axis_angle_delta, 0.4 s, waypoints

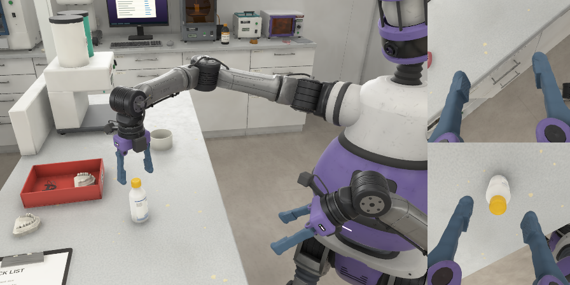R 530 -540 161, 1 -1 -100, -98 19 -1, 70. L 490 -115 144, 22 -71 -67, -95 -30 -1, 90. Camera 1070 109 687, -72 -51 -47, -58 81 0

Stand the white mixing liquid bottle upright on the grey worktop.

right position: -2.0 1.1 3.8; rotation: -0.51 -0.86 0.00 17.4
left position: 0.0 0.0 0.0
